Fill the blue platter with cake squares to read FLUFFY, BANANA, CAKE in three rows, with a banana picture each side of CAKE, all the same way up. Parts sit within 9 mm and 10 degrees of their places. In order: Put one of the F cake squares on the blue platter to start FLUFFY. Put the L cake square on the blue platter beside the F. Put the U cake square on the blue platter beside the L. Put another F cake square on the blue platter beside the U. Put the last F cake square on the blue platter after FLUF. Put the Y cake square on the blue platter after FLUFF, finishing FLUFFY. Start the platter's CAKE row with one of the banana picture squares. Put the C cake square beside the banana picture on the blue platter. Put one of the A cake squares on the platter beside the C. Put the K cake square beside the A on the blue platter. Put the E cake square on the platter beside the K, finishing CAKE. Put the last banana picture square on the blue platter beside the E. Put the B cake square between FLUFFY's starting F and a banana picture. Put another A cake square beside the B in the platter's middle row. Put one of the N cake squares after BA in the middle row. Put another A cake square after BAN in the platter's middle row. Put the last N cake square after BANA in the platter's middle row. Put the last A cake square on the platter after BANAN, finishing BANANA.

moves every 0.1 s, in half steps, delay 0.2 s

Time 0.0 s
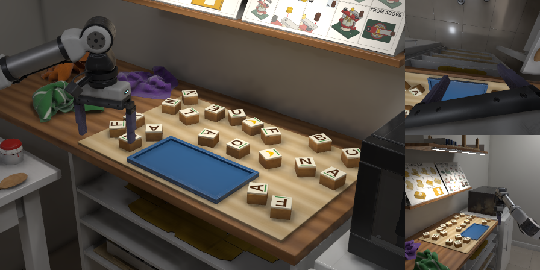C527 R446651546500600501406500535110e363629537

hold
B503500498
B512498492
B524496484
B536494477
B546492470
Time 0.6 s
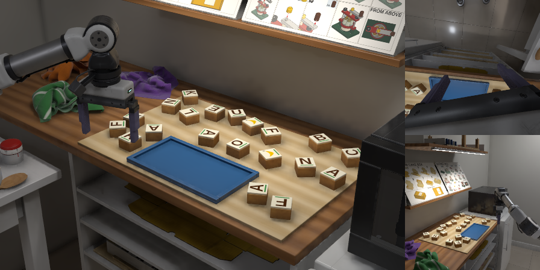C527 R451651548500600501407500537110e368629541

B554490465
B560489461
B563488458
B564488457
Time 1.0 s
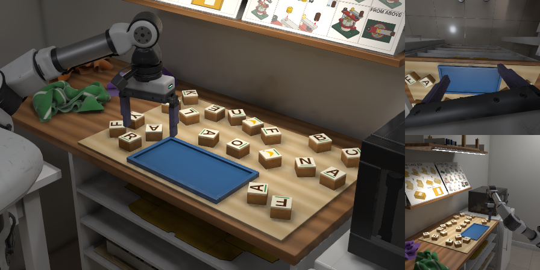C527 R477651557500600501411500546110e394629559

B563488458
B560488460
B555489463
B547491469
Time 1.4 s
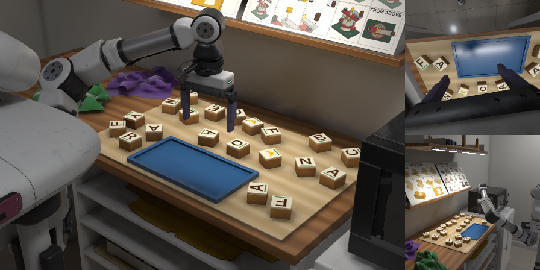C527 R506651564500600501417500556110e419629572

B537494475
B526496482
B515498490
hold
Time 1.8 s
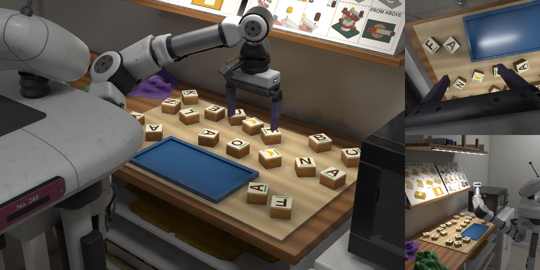C527 R529651566500600501422500563110e446629583

hold
hold
hold
hold
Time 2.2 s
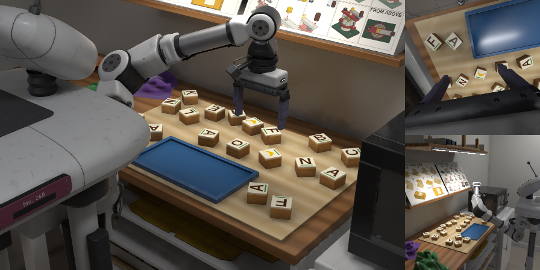C527 R532651566500600501423500564110e451629585

hold
hold
R500494500e500494500
R500480500e500480500
R500464500e500464500
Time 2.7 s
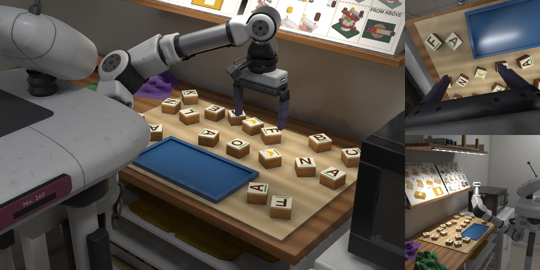C527 R532651566500600501423500564110e451629585

R500454500e500456500
R500446500e503452496
R500450500e503456496
R500458500e502460499
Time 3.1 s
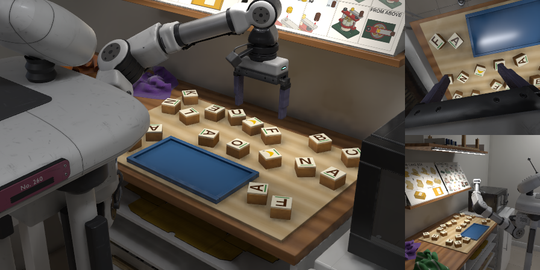C527 R532641567500600501423500564110e451619585

R500462500e500460500
R500460500e500460500
R500462500e500460500
R500462500e500460500
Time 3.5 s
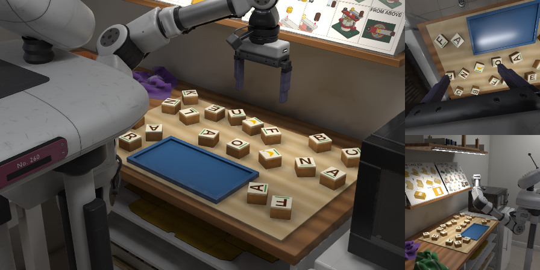C527 R532633567500600501423500564110e451613585

R500462500e500460500
R500460500e500460500
R500466500e499462503
R500480500e498472505
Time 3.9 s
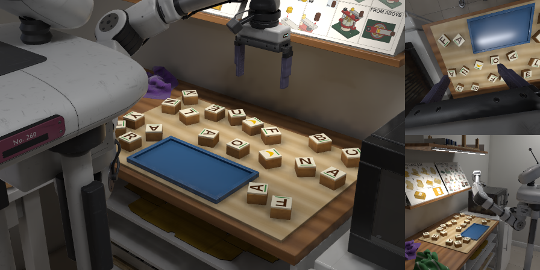C527 R532624567500600501423500564110e451602585

hold
hold
hold
hold
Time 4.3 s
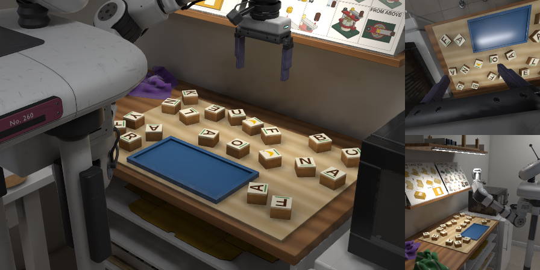C527 R532621567500600501423500564110e451599585

hold
R502510492500498500492
R505524484500494500500
R508542473500490500500
R511560462500486500500e512526514
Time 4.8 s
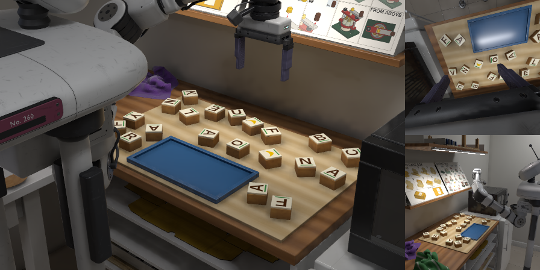C527 R532622566501600501423500563110e451599585

R514578449500480500500e524540519
R518590440500478500492
R518596436500476500500
R519600433499476498492e539544513
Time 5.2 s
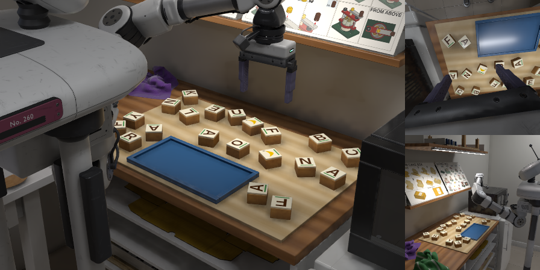C527 R535637557500600501415500553095e455605588

R519602433499474498500e548552513
R520602435500474500492
R517594439500476500500
R514584442499480498492
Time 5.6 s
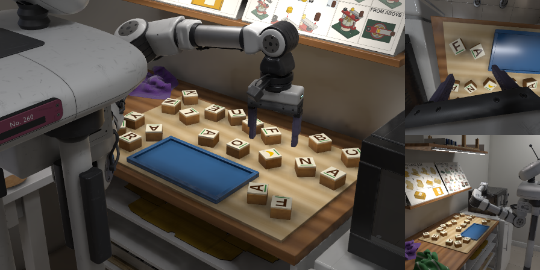C527 R538656544501600501408500538086e461612590

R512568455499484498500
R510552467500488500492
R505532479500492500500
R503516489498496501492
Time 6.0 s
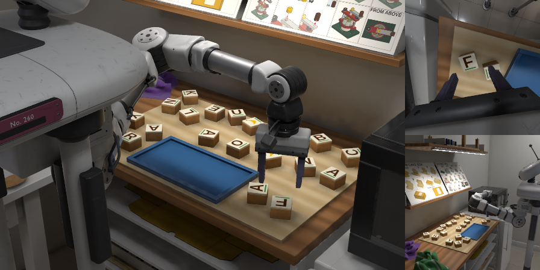C527 R542676532501600501403500523063e472617588

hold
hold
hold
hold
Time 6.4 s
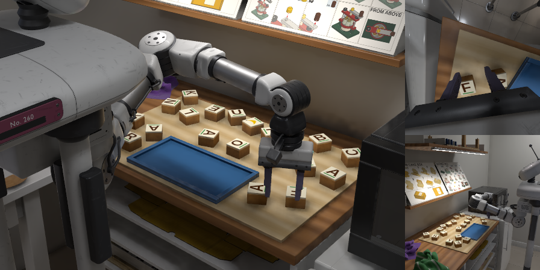C527 R542679530500600501402500520054e474618588

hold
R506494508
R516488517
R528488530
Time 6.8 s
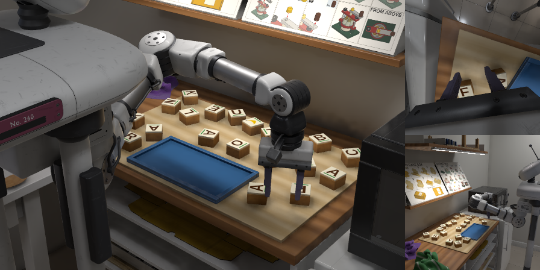C527 R542679530500600501402500520054e474618588

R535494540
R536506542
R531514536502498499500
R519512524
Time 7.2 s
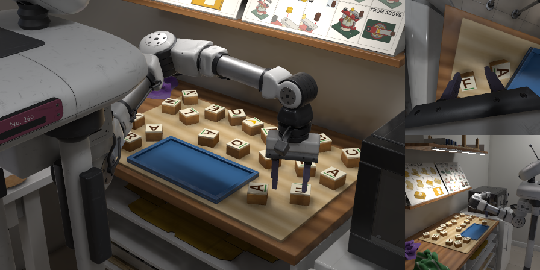C527 R548677535500600500402500520054e474618588

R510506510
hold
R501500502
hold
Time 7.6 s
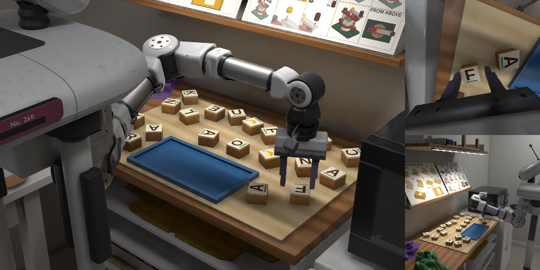C527 R552679541500600501402500519054e475620588

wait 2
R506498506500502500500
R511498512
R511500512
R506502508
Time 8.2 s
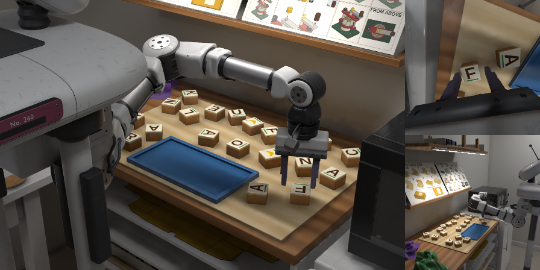C527 R553679542501600501402500520054e476620588

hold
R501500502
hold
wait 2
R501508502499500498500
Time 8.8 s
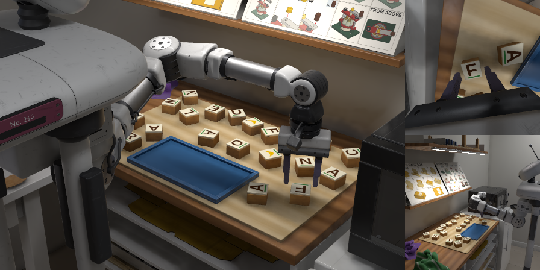C527 R555679543501600501402500520054e476621588

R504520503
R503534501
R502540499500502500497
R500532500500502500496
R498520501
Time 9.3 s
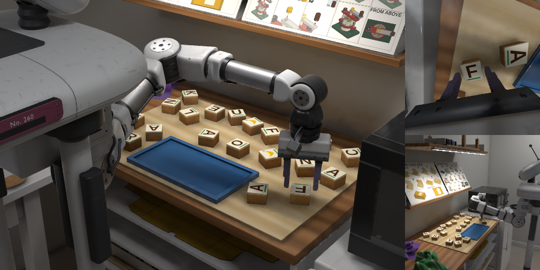C527 R555683544501600501402501520054e476623589

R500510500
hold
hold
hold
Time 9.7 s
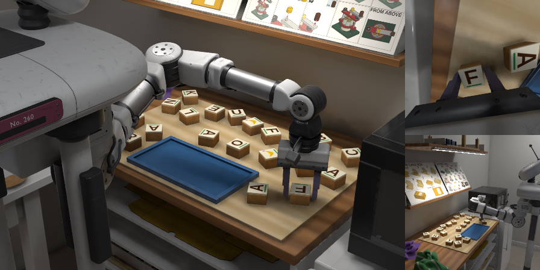C527 R555688544501600501402501521054e477625589

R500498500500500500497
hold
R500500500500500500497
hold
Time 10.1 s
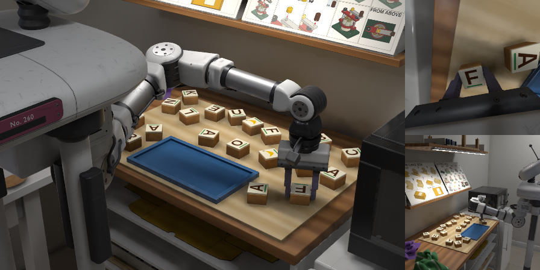C527 R555688544501600501402501521047e477625589

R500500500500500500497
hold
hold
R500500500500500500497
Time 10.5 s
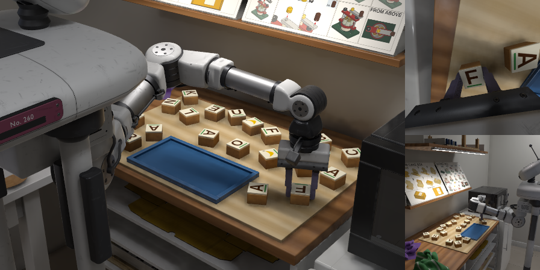C527 R555688544501600501402501521042e477625589

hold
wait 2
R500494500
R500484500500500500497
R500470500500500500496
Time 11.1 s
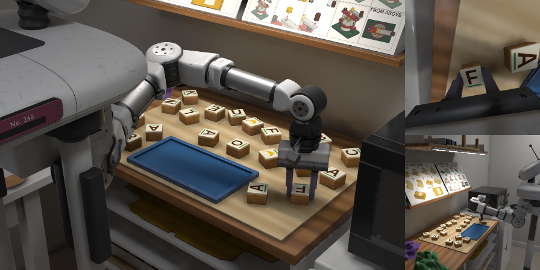C527 R555688544501600501402501521040e477625589

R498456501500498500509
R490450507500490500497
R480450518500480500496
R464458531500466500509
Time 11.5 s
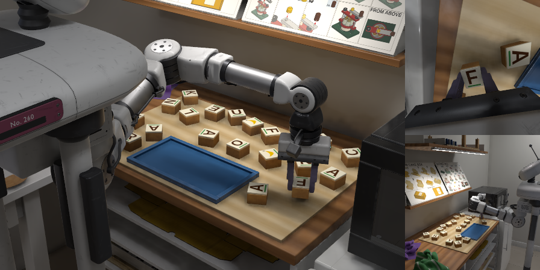C527 R555680544501600501402501519038e475621589

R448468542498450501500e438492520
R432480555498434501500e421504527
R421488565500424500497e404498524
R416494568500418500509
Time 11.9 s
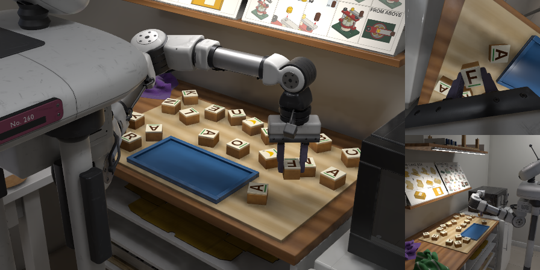C527 R546672551501600500401501490037e462618592

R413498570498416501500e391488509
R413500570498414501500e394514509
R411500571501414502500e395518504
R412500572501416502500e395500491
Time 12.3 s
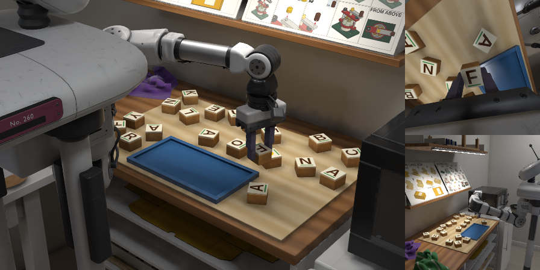C527 R528671566501600500425501434038e438618595

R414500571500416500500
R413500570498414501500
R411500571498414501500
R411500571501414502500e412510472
